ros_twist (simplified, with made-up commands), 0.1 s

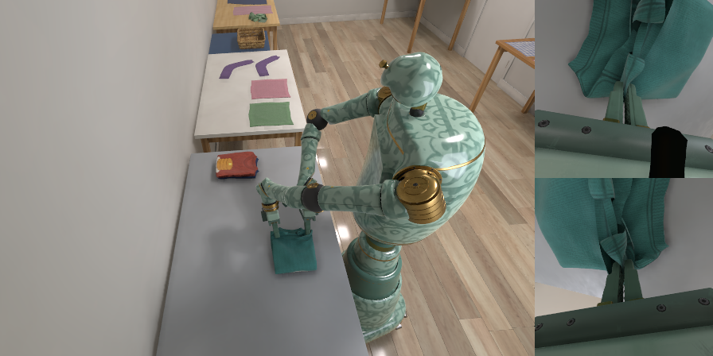R 310 25 45, -10 41 -91, 24 -87 -42, 4. L 436 55 44, -23 38 -90, -23 88 43, 5. Base. Camera 322 820 1135, 13 -70 -70, -99 -15 -4

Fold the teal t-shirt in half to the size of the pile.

right_twist: {linear: {x: 0.006, y: -0.021, z: 0.008}, angular: {x: 0.00, y: 0.00, z: 0.00}}
right_gripper: {position: 0.019}
left_twist: {linear: {x: 0.006, y: -0.022, z: 0.007}, angular: {x: 0.00, y: 0.00, z: 0.00}}
left_gripper: {position: 0.020}
cmd_vel: {linear: {x: 0.000, y: 0.000}, angular: {z: 0.00}}
